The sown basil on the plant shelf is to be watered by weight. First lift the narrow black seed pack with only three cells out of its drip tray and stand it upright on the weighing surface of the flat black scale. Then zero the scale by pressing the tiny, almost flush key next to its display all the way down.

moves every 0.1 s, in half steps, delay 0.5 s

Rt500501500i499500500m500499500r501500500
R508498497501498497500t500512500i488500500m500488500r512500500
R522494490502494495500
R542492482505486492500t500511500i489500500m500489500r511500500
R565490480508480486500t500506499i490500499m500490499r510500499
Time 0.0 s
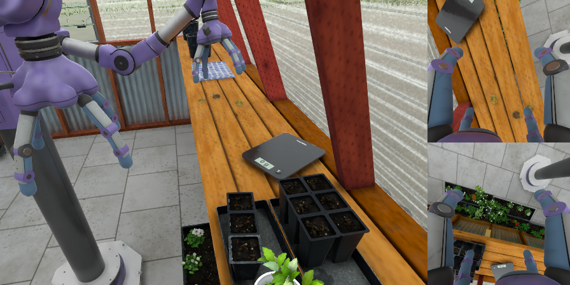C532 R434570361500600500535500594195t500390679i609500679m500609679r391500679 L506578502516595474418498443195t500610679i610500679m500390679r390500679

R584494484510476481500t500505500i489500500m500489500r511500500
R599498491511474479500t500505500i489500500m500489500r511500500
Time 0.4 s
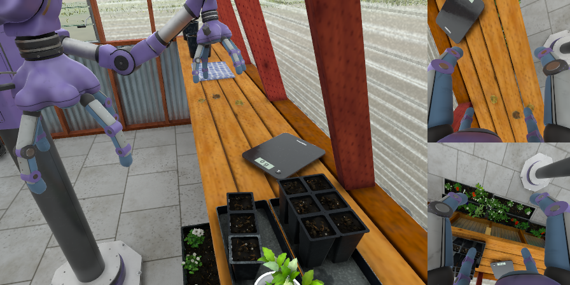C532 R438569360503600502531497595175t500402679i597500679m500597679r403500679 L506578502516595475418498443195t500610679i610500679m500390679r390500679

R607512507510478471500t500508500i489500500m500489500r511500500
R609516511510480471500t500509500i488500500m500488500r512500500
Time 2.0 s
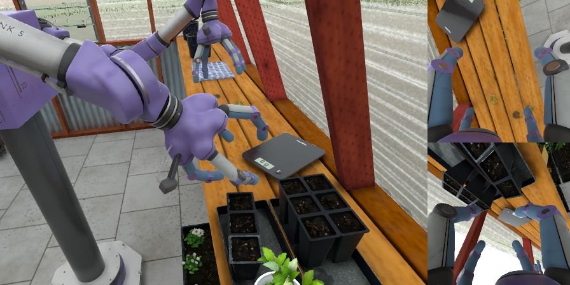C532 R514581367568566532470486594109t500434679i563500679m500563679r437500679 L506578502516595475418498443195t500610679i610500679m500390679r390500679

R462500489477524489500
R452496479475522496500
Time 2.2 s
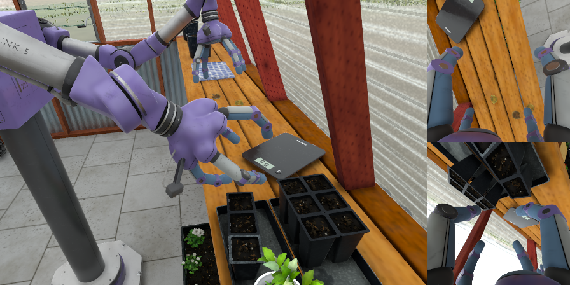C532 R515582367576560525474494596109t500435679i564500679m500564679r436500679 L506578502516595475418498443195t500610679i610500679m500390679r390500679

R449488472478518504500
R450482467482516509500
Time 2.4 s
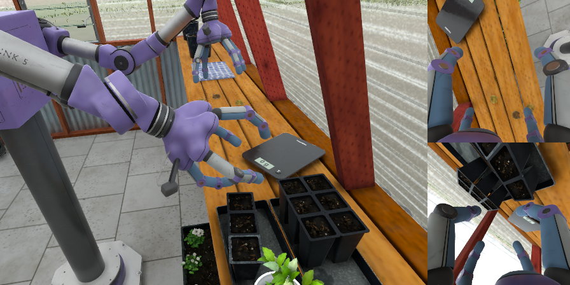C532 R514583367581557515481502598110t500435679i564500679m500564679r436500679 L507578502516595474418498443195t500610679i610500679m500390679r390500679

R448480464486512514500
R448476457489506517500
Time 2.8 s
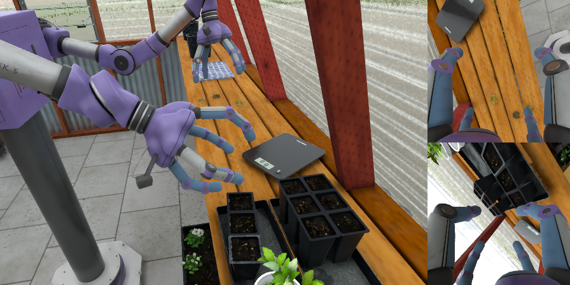C532 R505581363584554493496518598110t500435679i564500679m500564679r436500679 L506578502516595474418498443195t500610679i610500679m500390679r390500679

R469484456499490520500
R482496458502482516500
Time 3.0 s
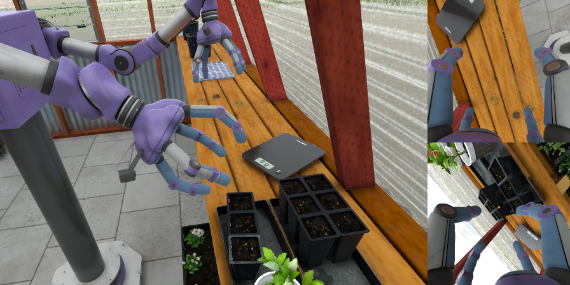C532 R499579359581557486500524597110t500435679i564500679m500564679r436500679 L507578502516595474418498443195t500610679i610500679m500390679r390500679

R503516461505476509500
R519536465507472502500
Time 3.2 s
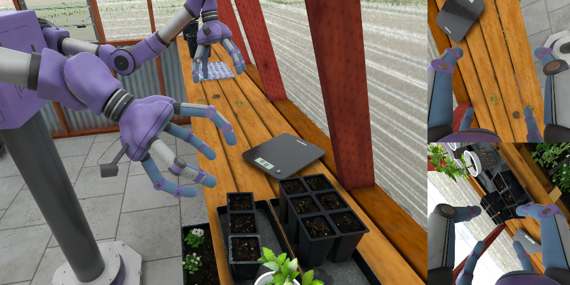C532 R494577354577562484498527596110t500435679i564500679m500564679r436500679 L506578502516595474418498443195t500610679i610500679m500390679r390500679

R530548472503474497500
R532552482498476490500
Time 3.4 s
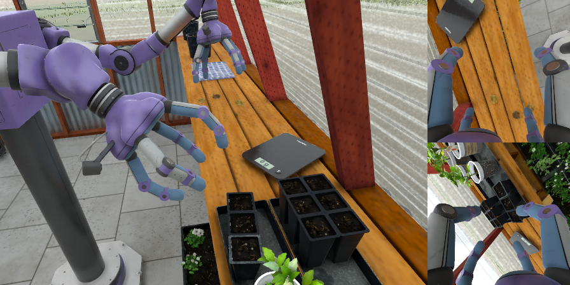C532 R490576350573567487493527596110t500435679i564500679m500564679r436500679 L506578502516595474418498443195t500610679i610500679m500390679r390500679

R534552488496480489500
R528538490492484495500
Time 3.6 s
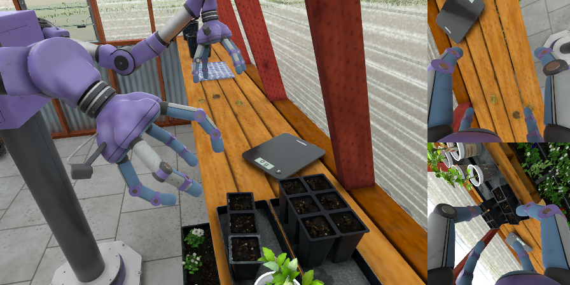C532 R489577346571570494483525595110t500435679i564500679m500564679r436500679 L506578502516595474418498443195t500610679i610500679m500390679r390500679

R526522501487486500500
R523512504482488504500
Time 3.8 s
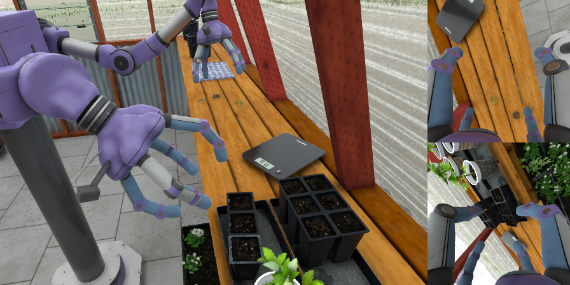C532 R492581344571570503474523594110t500435679i564500679m500564679r436500679 L506578502516595474418498443195t500610679i610500679m500390679r390500679

R524510506482490509500
R525508506480490514500
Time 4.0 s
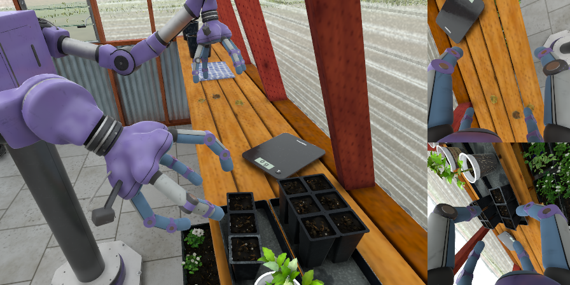C532 R495587342573568507467526591110t500435679i564500679m500564679r436500679 L506578502516595474418498443195t500610679i610500679m500390679r390500679

R526506507478490516500
R528508511478490521500
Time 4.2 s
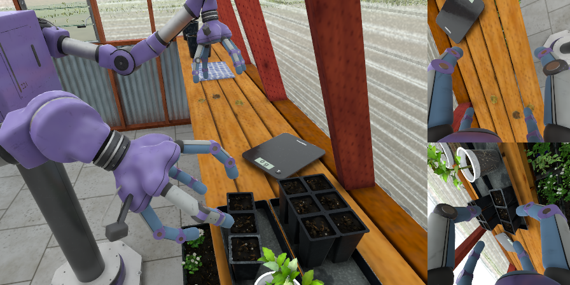C532 R498590342573568509462529588110t500435679i564500679m500564679r436500679 L507578502516595475418498443195t500610679i610500679m500390679r390500679

R528514511479490523500
R523514511484494519500
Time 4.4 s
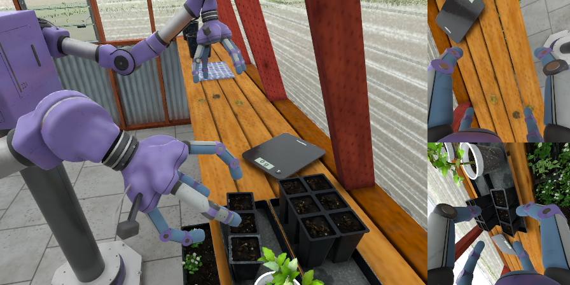C532 R500591343571570508457533584110t500435679i564500679m500564679r436500679 L506578502516595475418498443195t500610679i610500679m500390679r390500679

R514510508488498513500
R505504502492500507500
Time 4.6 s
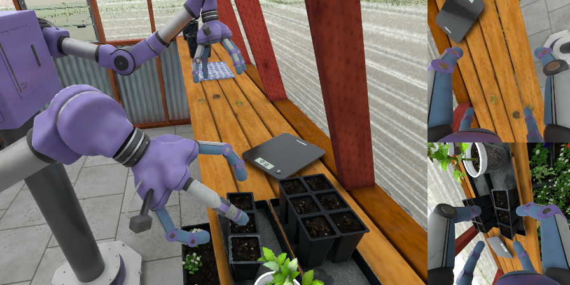C532 R503592344566575506452537579110t500435679i564500679m500564679r436500679 L506578502516595475418498443195t500610679i610500679m500390679r390500679

R503500501497500503500
hold
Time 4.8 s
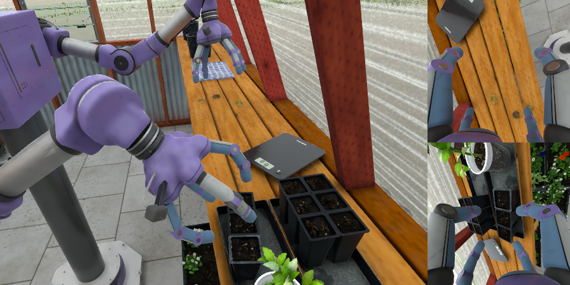C532 R505593345560580503445538574110t500435679i564500679m500564679r436500679 L506578502516595475418498443195t500610679i610500679m500390679r390500679

R499500498
hold
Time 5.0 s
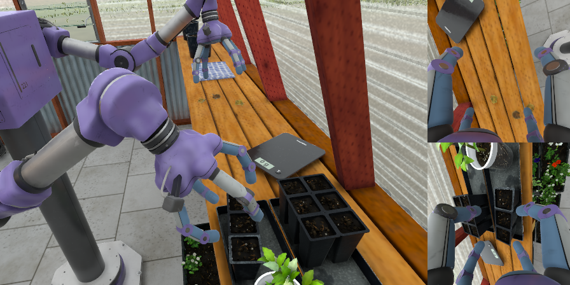C532 R507595346556583500442538572110t500435679i564500679m500564679r436500679 L506578502516595475418498442195t500610679i610500679m500390679r390500679

R502506499
R504516500499500503500
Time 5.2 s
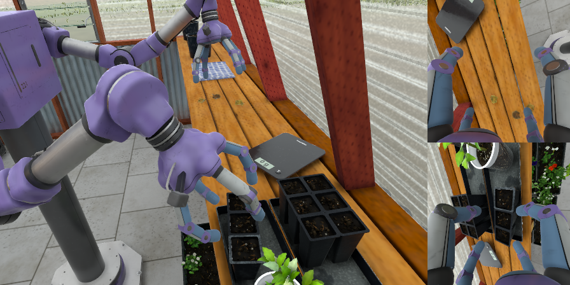C532 R507595346554584499441539571110t500435679i564500679m500564679r436500679 L507578502516595475418498443195t500610679i610500679m500390679r390500679

R511530500500500506500t500502500i497500500m500498500r502500500
R517544500502500510500t500505499i492500499m500492499r508500499
R518550498500502511500t500502500i498500500m500498500r502500500
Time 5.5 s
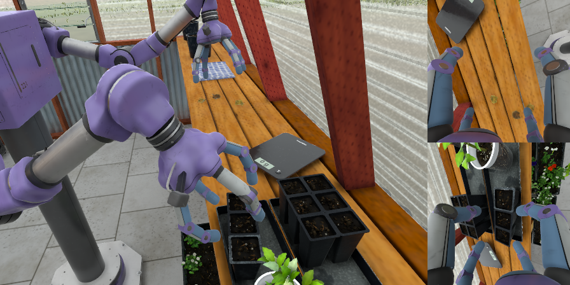C532 R507595346554584499441538571110t500435679i564500679m500564679r436500679 L506578502516595475418498443195t500610679i610500679m500390679r390500679

R517548500499502509500t500506499i492500499m500492499r508500499
R513536501500500506500t500500501i502500500m500502500r498500500
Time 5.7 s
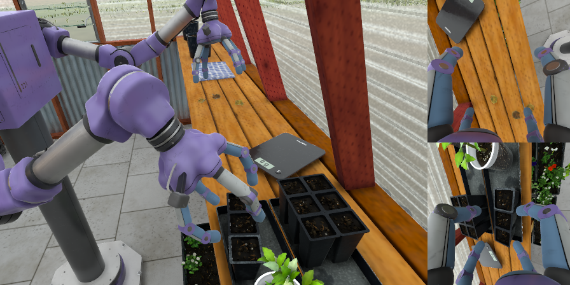C532 R507596346554584499441538571110t500435679i564500679m500564679r436500679 L506578502516595475418498443195t500610679i610500679m500390679r390500679

R511526500
R506518500m500504501
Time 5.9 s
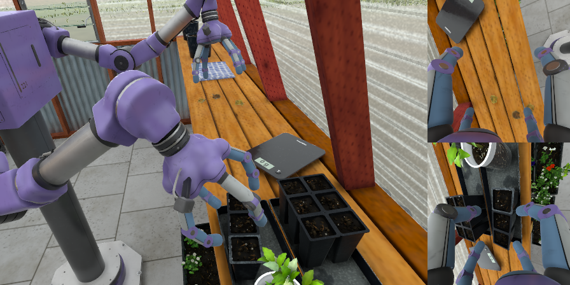C532 R509600346551586500440536571106t500437679i562500679m500563679r437500679 L506578502516595475418498443195t500610679i610500679m500390679r390500679

Rt500499500
hold
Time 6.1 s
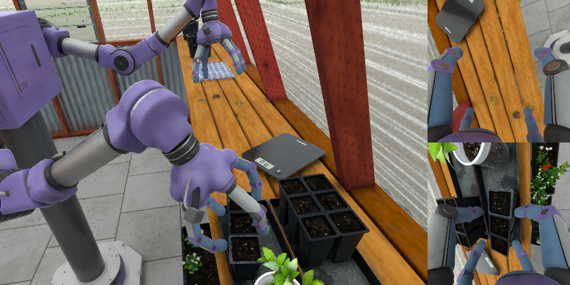C532 R511606346548588499439534572102t500439678i560500679m500560678r440500678 L506578502516595475418498443195t500610679i610500679m500390679r390500679

hold
Rt500505500i496500501m500495500r504500501
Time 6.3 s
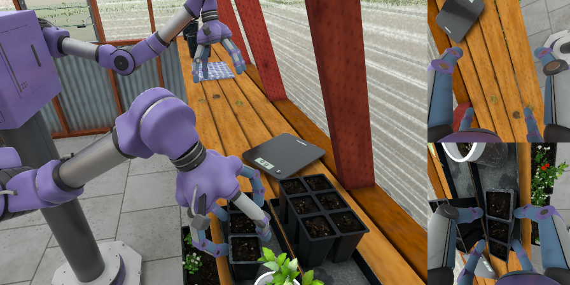C532 R512609346546589500438532572101t500439679i560500678m500560678r440500678 L506578502516595475418498443195t500610679i610500679m500390679r390500679

hold
Rt500505500i495500500m500495500r504500500
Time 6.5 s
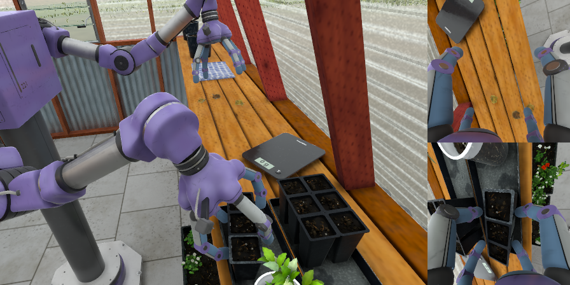C532 R512610346546589500438532572104t500439679i561500678m500562679r439500678 L506578502516595475418498443195t500610679i610500679m500390679r390500679

Rt500505500i494500500m500494500r505500500
Rt500505500i494500500m500494500r505500500
Rt500505500m500494500r505500500
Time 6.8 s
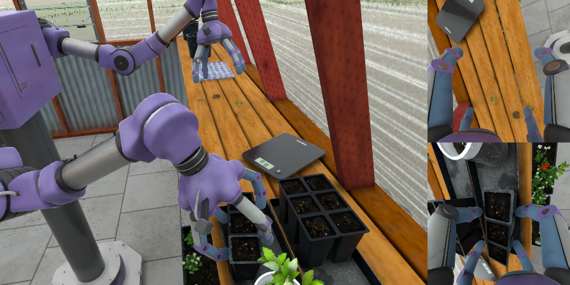C532 R512610346547589500438533572103t500439679i561500679m500562679r439500678 L506578502516595475418498443195t500610679i610500679m500390679r390500679

Rt500502499i497500499m500497499r502500499
Rt500506498i492500498m500492498r507500498
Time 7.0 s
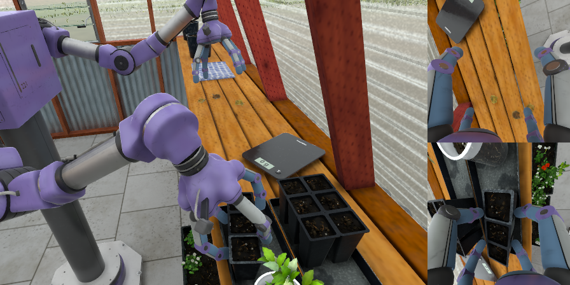C532 R512610346547589500438533572095t500443679i558500679m500558679r442500679 L506578502516595475418498443195t500610679i610500679m500390679r390500679

Rt500510497i486500496m500486496r513500497
Rt500512497i483499495m500483495r516500496
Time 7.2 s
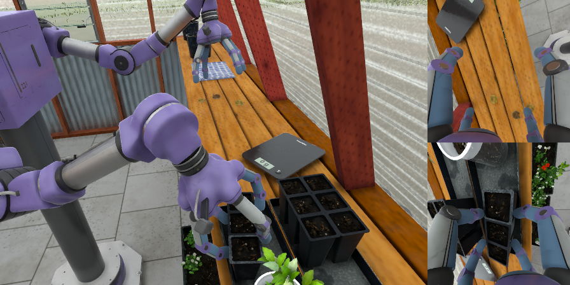C532 R512610346547589500438533572090t500445679i555500680m500555680r445500679 L506578502516595475418498443195t500610679i610500679m500390679r390500679

hold
Rr513501497
Ri484496495m498492498r514501496
hold
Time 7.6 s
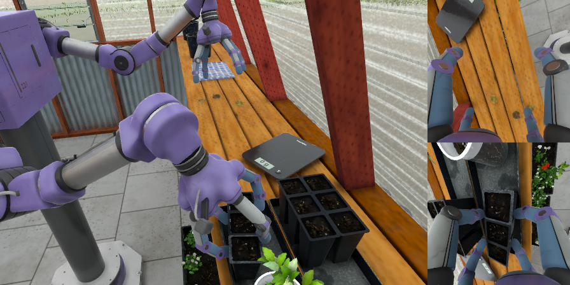C532 R512610346546589500438533572089t500446679i555501679m500555679r445500679 L506578502516595475418498443195t500610679i610500679m500390679r390500679

Ri483495495m497493498
hold
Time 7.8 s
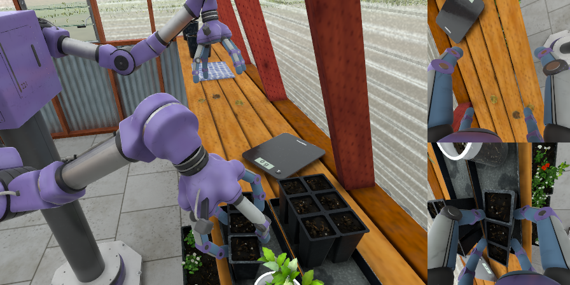C532 R512610346546589500438533572085t500448678i554502679m501552678r447499678 L506578502516595475418498443195t500610679i610500679m500390679r390500679

R500490500i484494495
R501476502
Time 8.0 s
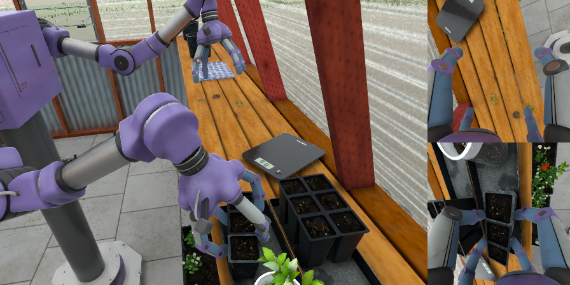C532 R512610346546589500438533572081t500448678i554502679m502549677r447499678 L506578502516595475418498443195t500610679i610500679m500390679r390500679

R502456510i484493495m496493498
R501446527
R502456559i483492495
R503476590
R506490609
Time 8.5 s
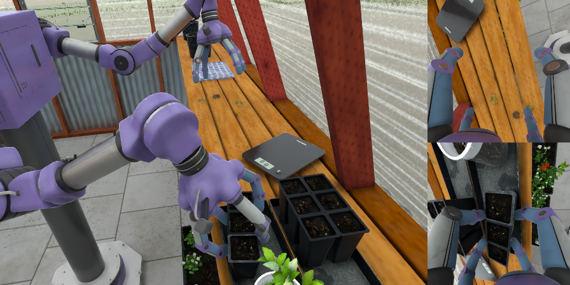C532 R512609346546589500438533572081t500448678i554502679m502549677r447500678 L507578502516595475418498443195t500610679i610500679m500390679r390500679

R509494612500496500500i484491495
R517496611500488500500m495494498
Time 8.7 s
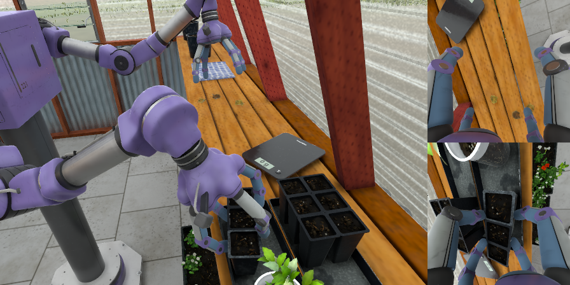C532 R512604347547588500438533572081t500448678i554502679m502549677r447500678 L506578502516595475418498443195t500610679i610500679m500390679r390500679

R527498607500480500500
R540498603502476499500
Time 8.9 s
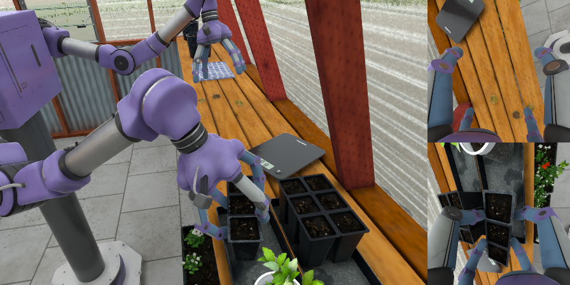C532 R513600354547588500438533572081t500448678i554502679m502549677r447500678 L506578502516595475418498443195t500610679i610500679m500390679r390500679

R549498599502476499500
R558500594502476499500
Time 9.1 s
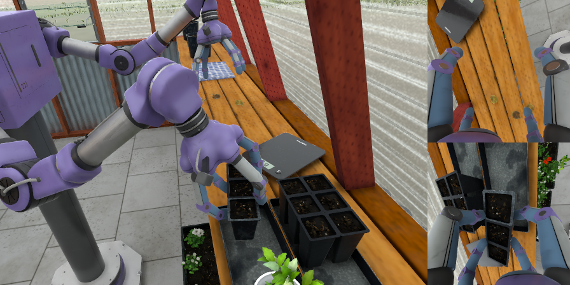C532 R513599366547588500438533571081t500448678i554502679m502549677r447500678 L506578502516595475418498443195t500610679i610500679m500390679r390500679

R565502589501476497500i484490495m494494499r514501496
R573502584501476497500
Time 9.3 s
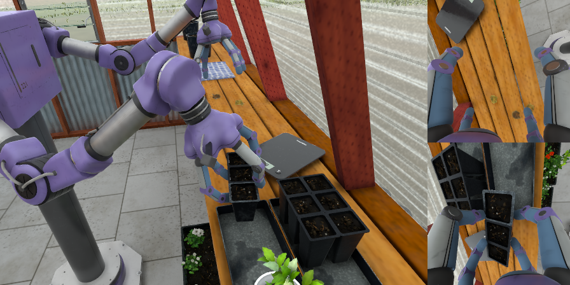C532 R515599377547588502435533568081t500448678i554502679m502549677r447500678 L506578502516595475418498443195t500610679i610500679m500390679r390500679

R577502581501476497500
R574500573500478496500
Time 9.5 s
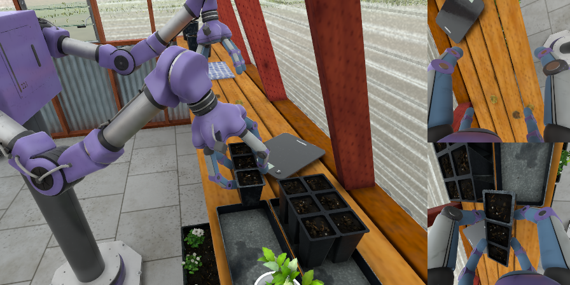C532 R520599388547588506429533562081t500448678i554502679m502549677r447500678 L506578502516595475418498443195t500610679i610500679m500390679r390500679

R569500566500480496500
R562502558500484496500
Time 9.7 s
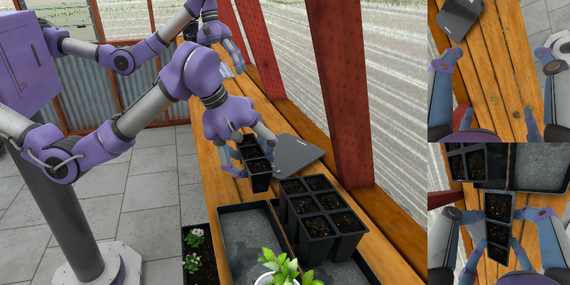C532 R526599398546588511424532556081t500448678i554502679m502549677r447500678 L506578502516595475418498443195t500610679i610500679m500390679r390500679

R551506547501488497500
R544510539501490497500m493495499
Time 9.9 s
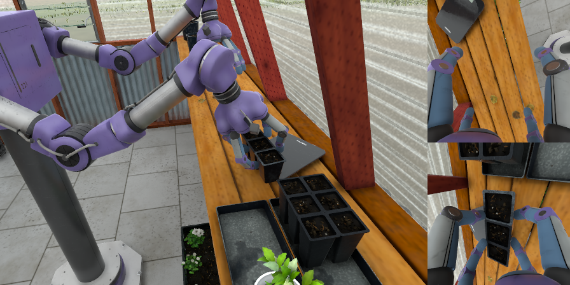C532 R534599407545588515419532549081t500448678i554501679m502549678r447500678 L506578502516595475418498443195t500610679i610500679m500390679r390500679

R534514528499494496500
R522520520
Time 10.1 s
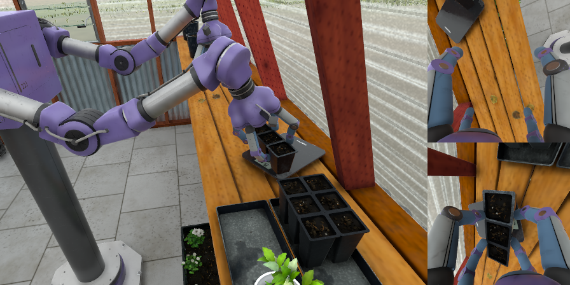C532 R541600414544588519416533542081t500448678i554501679m502549678r447500678 L506578502516595475418498442195t500610679i610500679m500390679r390500679

R511518507499500498500
R506508498
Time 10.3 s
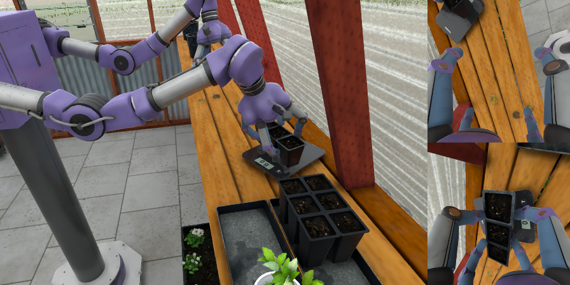C532 R547600421543588522413533537081t500448678i554501679m502549678r447500678 L507578502516595475418498443195t500610679i610500679m500390679r390500679

hold
hold
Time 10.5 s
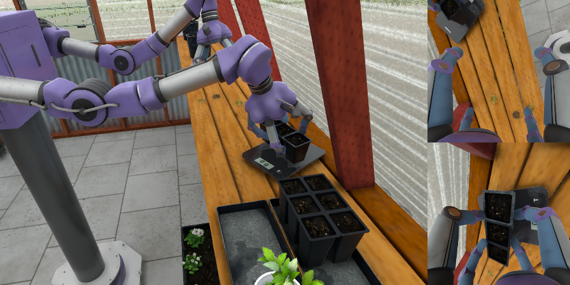C532 R552601425542587524412533534081t500448678i554501679m502549678r447500678 L506578502516595475418498443195t500610679i610500679m500390679r390500679

hold
R500504500503500501500
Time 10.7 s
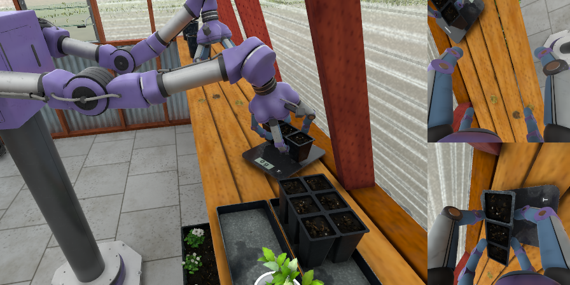C532 R553604427543587523412534533081t500448678i554501679m501549678r447500678 L506578502516595475418498443195t500610679i610500679m500390679r390500679

R501508502503500503500t501510497i484491496m492494498r515500496
R500510500
